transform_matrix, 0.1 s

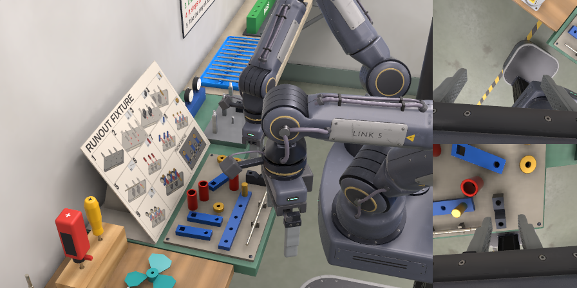R 353 -33 893, 0 -1 -100, -5 -100 1, 38. L 209 415 1110, 0 0 -100, 42 -91 0, 110. Base. Camera 102 1078 1775, 25 -76 -59, -96 -28 -4
right matrix: 0.999 -0.051 0.002 0.353 -0.051 -0.999 -0.008 -0.033 0.002 0.008 -1.000 0.893; gripper: 0.038
left matrix: 0.905 0.425 -0.002 0.209 0.425 -0.905 0.001 0.415 -0.001 -0.001 -1.000 1.110; gripper: 0.110
base: 0.000 0.000 0.000

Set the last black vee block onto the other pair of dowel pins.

right matrix: 0.999 -0.050 0.001 0.349 -0.050 -0.999 -0.004 -0.023 0.001 0.004 -1.000 0.882
left matrix: 0.905 0.424 -0.002 0.209 0.424 -0.905 0.000 0.415 -0.002 -0.001 -1.000 1.110
